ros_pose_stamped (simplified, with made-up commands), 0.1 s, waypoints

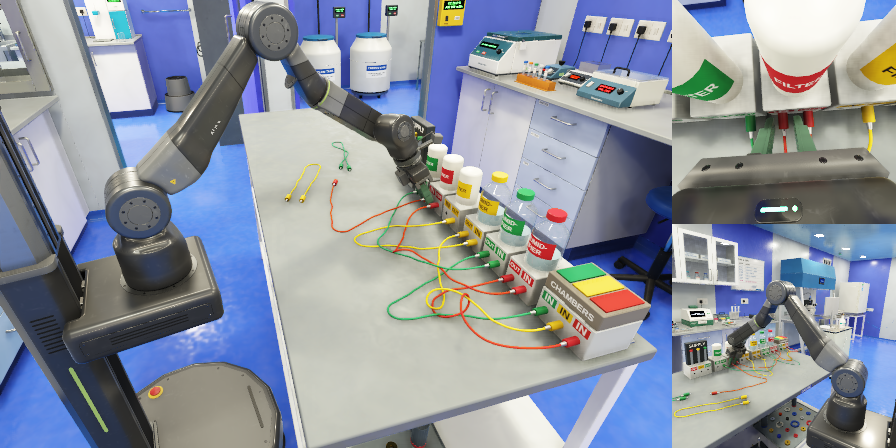R 759 -63 40, 46 -9 -88, -19 -98 0, 27. Base. Camera 125 -812 547, 37 77 -53, 90 -44 -2
pose: {position: {x: 0.7594, y: -0.0634, z: 0.0404}, orientation: {x: 0.966, y: -0.092, z: 0.241, w: 0.024}}
gripper: {position: 0.0266}
base: {forward: 0.0000, left: 0.0000, turn_left: 0.000}

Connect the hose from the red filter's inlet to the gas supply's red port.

pose: {position: {x: 0.7379, y: -0.0457, z: 0.0721}, orientation: {x: 0.964, y: -0.092, z: 0.248, w: 0.026}}
base: {forward: 0.0001, left: 0.0001, turn_left: 0.000}
